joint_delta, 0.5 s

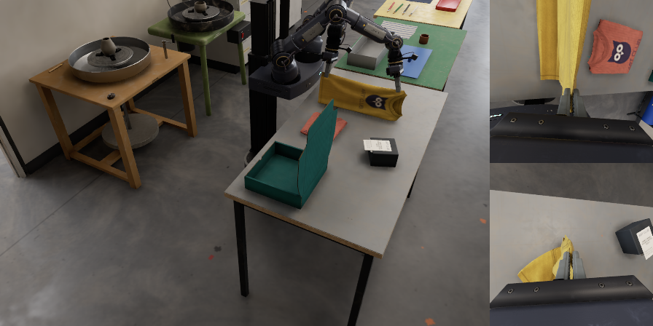R joints -33 57 -23 67 -28 52 28, 647 -91 174, 35 -27 -90, 5 -95 31, 5. L joints -22 38 35 118 -39 37 86, 280 -104 169, 1 -31 -95, 4 -95 31, 4. Torso joints 533. Base. Camera 956 -1960 1221, -42 64 -65, 85 52 -4

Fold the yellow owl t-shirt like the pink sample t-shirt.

R496501497503497497505495 L500499501501500499501496
